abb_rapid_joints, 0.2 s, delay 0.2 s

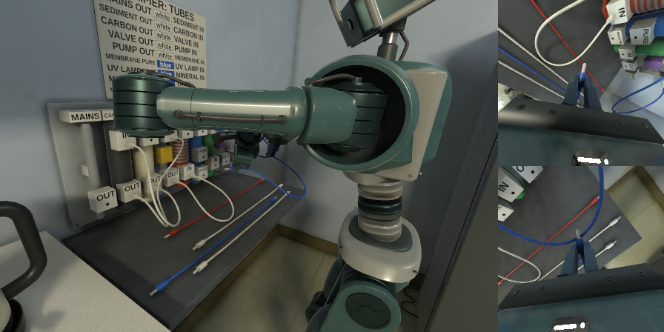R joints 108 49 -112 136 -111 86 -64, 384 -200 193, 38 -19 -91, -45 -89 -1, 12. L joints 91 39 -100 135 -132 68 -37, 394 38 194, 50 -34 -79, 43 -70 57, 12. Torso joints 481. Base. Camera -9 631 427, 49 -82 -30, -85 -52 4
T_ROB_R: MoveAbsJ [107.5,48.6,-112.1,136.3,-111.4,85.7,-64.0], vmax, fine, tool0;
T_ROB_R: g_MoveTo 12.3;
T_ROB_L: MoveAbsJ [91.4,38.7,-100.0,135.2,-131.5,67.8,-37.4], vmax, fine, tool0;
T_ROB_L: g_MoveTo 12.4;
Set_torso [481.1];
Set_base [0.0,0.0,0.0];

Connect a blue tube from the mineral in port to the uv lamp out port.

T_ROB_R: MoveAbsJ [106.3,52.3,-115.4,132.3,-116.5,76.9,-80.1], vmax, fine, tool0;
T_ROB_R: g_MoveTo 0.0;
T_ROB_L: MoveAbsJ [86.9,25.2,-101.3,121.8,-140.0,56.8,-41.3], vmax, fine, tool0;
T_ROB_L: g_MoveTo 0.2;
Set_torso [483.1];
